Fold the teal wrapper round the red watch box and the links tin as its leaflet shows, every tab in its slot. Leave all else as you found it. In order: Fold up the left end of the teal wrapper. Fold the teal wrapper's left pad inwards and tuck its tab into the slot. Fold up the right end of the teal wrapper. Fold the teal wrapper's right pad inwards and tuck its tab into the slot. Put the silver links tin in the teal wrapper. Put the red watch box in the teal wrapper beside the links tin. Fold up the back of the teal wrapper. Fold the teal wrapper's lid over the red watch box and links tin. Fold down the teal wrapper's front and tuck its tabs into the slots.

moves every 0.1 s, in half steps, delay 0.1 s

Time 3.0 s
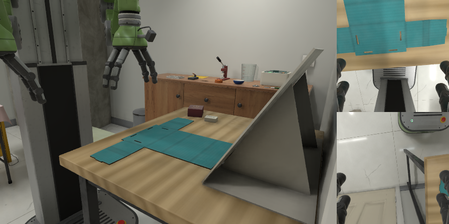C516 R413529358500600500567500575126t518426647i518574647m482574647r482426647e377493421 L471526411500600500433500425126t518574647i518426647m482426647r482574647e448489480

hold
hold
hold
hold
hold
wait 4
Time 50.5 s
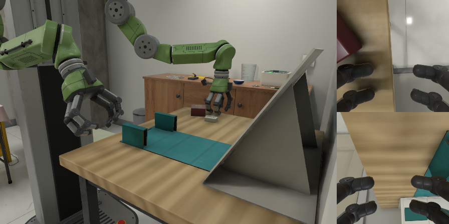C516 R459549377549582470556497583044t518470630i518530631m482530631r482470630e360506430 L552568481500600500565500576048t518532630i518468631m482468630r482532631e476501490

Lt500489500i500512500m500512500r500488500
Lt500489500i500511500m500512500r500489500
Lt500501499i500503498m500503498r500497498
Lt500495496i500512493m500512493r500488493
Lt500502500i500502500m500502500r500497500
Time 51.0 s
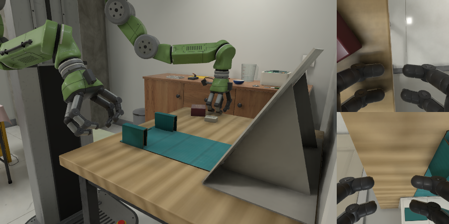C516 R459549377549582470556497583044t518470630i518530631m482530631r482470630e360506430 L552568481500600500565500576023t518520630i518482630m482482629r482519629e476501490

Lt500498501i500501502
Lr500503503
Lt500492497i500511495m500511495r500490495
Lt500498501i500499501m500500501r500501501
Lt500499501
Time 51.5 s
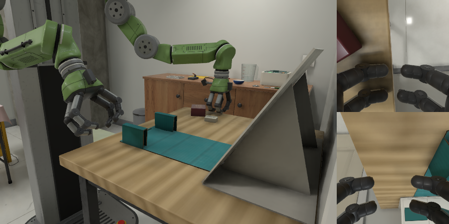C516 R459549377549582470556497583044t518470630i518530631m482530631r482470630e360506430 L552568481500600500565500576008t518514629i518490628m482490627r482510627e476501490

Li500494503m500494503
hold
hold
L499474498t500505500i500495500m500495500r500505500
L499450494t500511502i500489500m500489500r500510500
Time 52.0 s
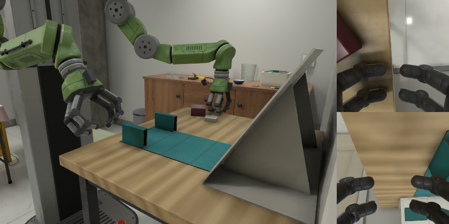C516 R459549377549582470556497583044t518470630i518530631m482530631r482470630e360506430 L552567481500600500564500576017t518517630i518484631m482484630r482517631e476501490

L500438489t500515501i500484500m500484500r500515500
L496446486i500488500m500488500
L494462483
L491482475500496500500
L482492460500492500500t500501499
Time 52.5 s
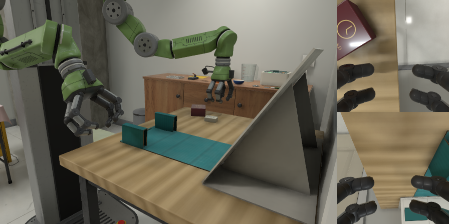C516 R459549377549582470556497583044t518470630i518530631m482530631r482470630e360506430 L552556477500600500564500577047t518532631i518469631m482469631r482531631e476499490

L474494448500490500500
L466496439501488502500
L463496433498486501500
L460496430498484501500
L462498434500484500500
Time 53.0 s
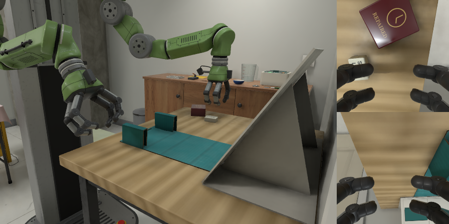C516 R459549377549582470556497583044t518470630i518530631m482530631r482470630e360506429 L544555460500600500554500584048t518532630i518468631m482468631r482532631e471501485

L468498444500486500500
L474498457498488501500
L484498474
hold
hold
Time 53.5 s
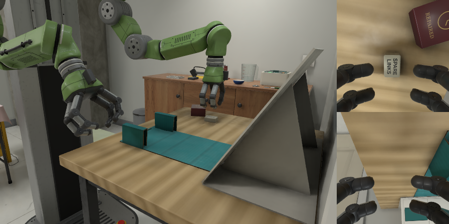C516 R459549376549582470556497583044t518470630i518530631m482530631r482470630e360506430 L538555450500600500547500588048t518532630i518468631m482468631r482532631e469501483

hold
L498512501500498500500
L497528499
L497546499500498500500
L500556500
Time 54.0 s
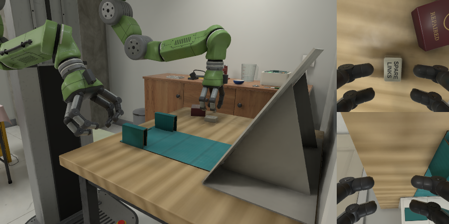C516 R459549377549582470556497583044t518470630i518530631m482530631r482470630e360506430 L538559450500600500546500589048t518532630i518468631m482468631r482532631e469502483

L498550501
L498534501
hold
L496504502
hold
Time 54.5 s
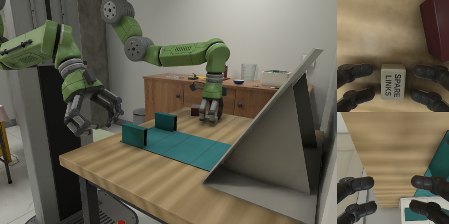C516 R459549377549582470556497583044t518470630i518530631m482530631r482470630e360506430 L538568450499600500546500589048t518532630i518468631m482468631r482532631e469503483

hold
Lt500498500i500503500m500503500r500497500
Lt500492500i500509500m500508500r500491500
Lt500489500i500512500m500512500r500488500
Lt500488500i500512500m500512500r500488500
Lt500491500i500505500m500505500r500495500
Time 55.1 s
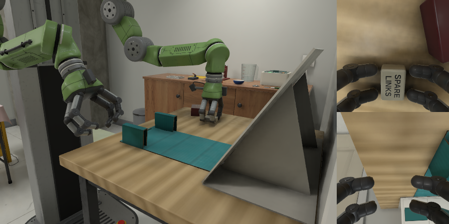C516 R459549377549582470556497583044t518470630i518530631m482530631r482470630e360506430 L538568450500600500546500589034t518525631i518475631m482475631r482525631e468503483

Lt500504500i500501499m500501499r500499499
Lt500498496i500513493m500513493r500487493
Lt500489492i500525485m500524485r500476485
Lt500482489i500529480m500529480r500470479
Li500527482
